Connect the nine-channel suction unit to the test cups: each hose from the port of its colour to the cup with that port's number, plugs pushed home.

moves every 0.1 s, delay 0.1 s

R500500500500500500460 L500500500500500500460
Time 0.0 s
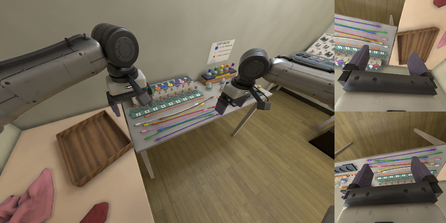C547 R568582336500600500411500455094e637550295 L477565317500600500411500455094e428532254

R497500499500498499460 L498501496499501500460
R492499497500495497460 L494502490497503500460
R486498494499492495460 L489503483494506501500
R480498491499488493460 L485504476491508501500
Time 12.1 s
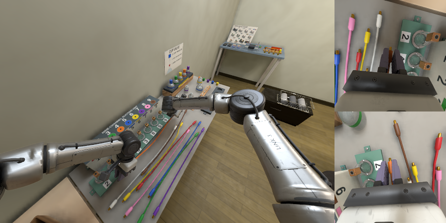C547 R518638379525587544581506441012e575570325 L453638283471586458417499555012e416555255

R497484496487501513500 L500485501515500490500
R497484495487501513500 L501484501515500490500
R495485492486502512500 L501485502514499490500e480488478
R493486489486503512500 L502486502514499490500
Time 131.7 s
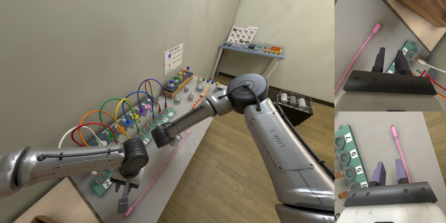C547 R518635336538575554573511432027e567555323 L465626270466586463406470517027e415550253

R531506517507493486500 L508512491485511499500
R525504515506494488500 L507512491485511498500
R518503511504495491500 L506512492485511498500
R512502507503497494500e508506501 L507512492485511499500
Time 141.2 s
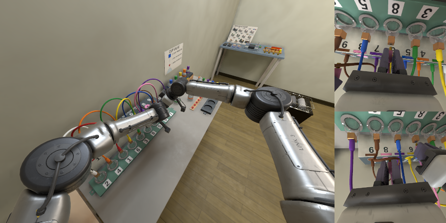C547 R492613370443581514474499403012e589566323 L475626351455582536437500422012e450564271

hold
hold
hold
R500500500
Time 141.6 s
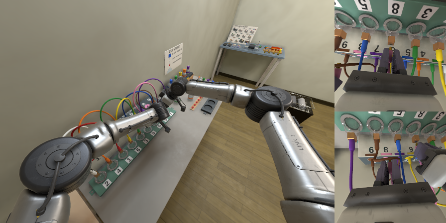C547 R492612371443581514474499403012e589566323 L475626351455582536437500422012e450564271

hold
hold
hold
R502493504501501500500
R504486507501502500500
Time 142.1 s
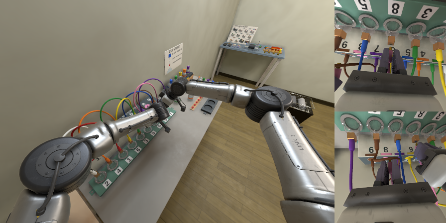C547 R492612371443581514474499403012e589566323 L475626351455582536437500422012e450564271

R508480510500504500500
R511479510500504500500
R516482506500503500500
R522489500500503500500
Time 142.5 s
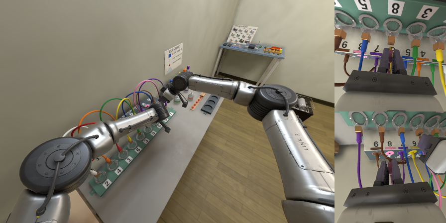C547 R495605374443581518470500405012e591563323 L475626351455582536437500422012e450564271

R525497494
R525502490
R519504491
R512503494
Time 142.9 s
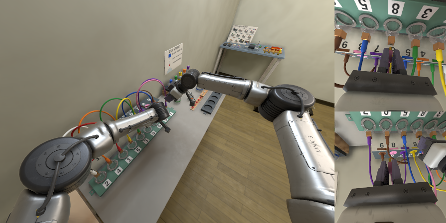C547 R505603373444580519467500406012e600562320 L475626351455582536437500422012e450564271

R506501498
R503500499
hold
hold
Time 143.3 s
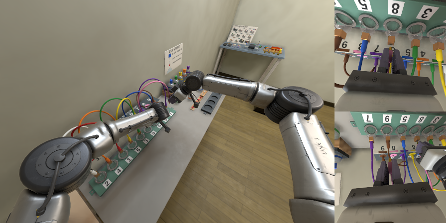C547 R509603371444581519467500405012e604563319 L475626351455582536437500422012e450564271

hold
R492499504
R483498509
R472497513e469496510
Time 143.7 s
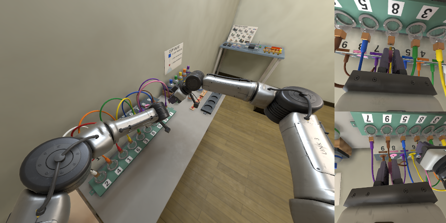C547 R508603372444581519467500406012e603563320 L475626351455582536437500422012e450564271

R465497517e461497511
R460498518e456500510
R458502516e452502509
R457505513
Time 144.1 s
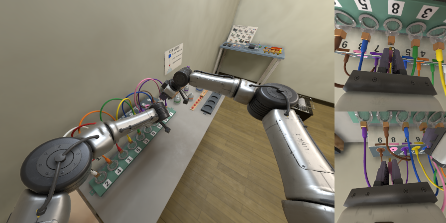C547 R494603378444581519467499405012e587563323 L475626351455582536437500422012e450564271

R459508510
R467515506
R477522504
R487526502
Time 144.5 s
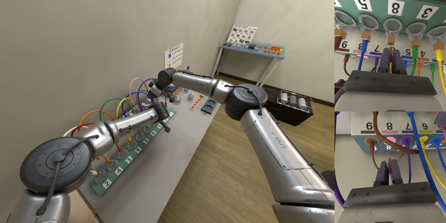C547 R476607382444581519467499405012e566567325 L475626351455582536437500422012e450564271

R494528500500500500500
R498523500
R499515500
R500508500e498500500 Le500499500
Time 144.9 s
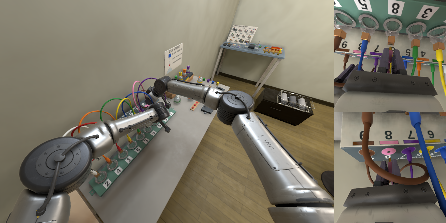C547 R473617382444581519467499405012e564572325 L475626351455582536437500422012e450564271

Re499499501
hold
R500501500
hold
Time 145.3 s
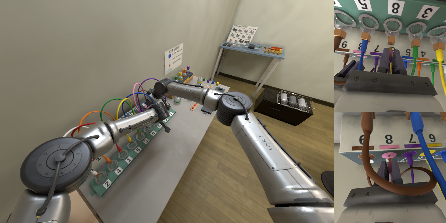C547 R473619382444581519467499405012e564573325 L475626351455582536437500422012e450564271

hold
hold
R501501500 L501502500
R501503500 L501504500501500500500
R501504500 L501504499
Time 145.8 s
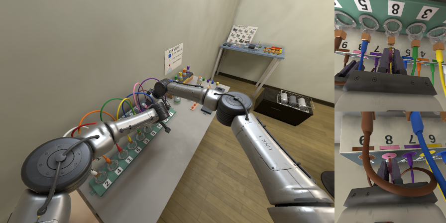C547 R473620382444581519467499405012e564573325 L475627351455582536437500422012e450564271

R500504500 L500504499
R500504500 L500504500
R500505500500500499500 L500505500
R501506499 L500506499499500500500
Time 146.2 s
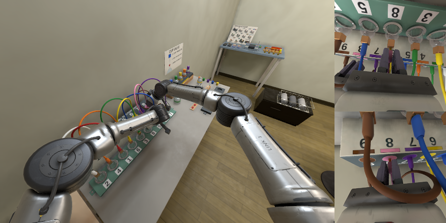C547 R473621382444581519467499405012e564574325 L475628350455581537437500422012e450565271

R501508499 L500507499499500499500
hold
L500505498
hold
L500504498
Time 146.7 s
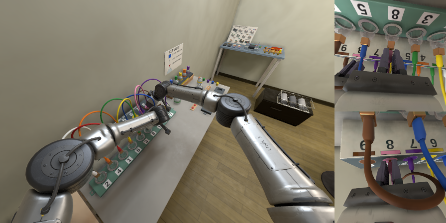C547 R473622382444581519467500405012e564575325 L475630350455581537437501422012e450566271

R501505498
R501507498499500498500 L500506498
R502510497 L500509497498500499500
R502513497499500497500 L500511496
R503514496 L500511496498500498500
R502512496 L500510496
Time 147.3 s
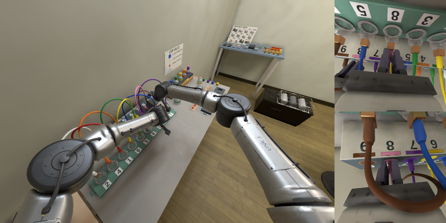C547 R473624382445581519467500405012e564575325 L475631350455582537437501422012e450567270

R502509497 L500507497
R501503499499500500500 L500502498499500501500
R500498500500500501500 L501497500500500501500
R500497500 L501496500500500501500
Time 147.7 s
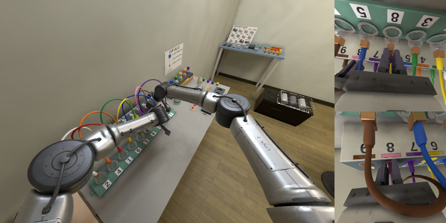C547 R473624382445582519467500405012e564575325 L475631350455582537437501422012e450568271

hold
hold
R499498501 L500500501
R500500501500500501511 L500504501501500501511e504499501
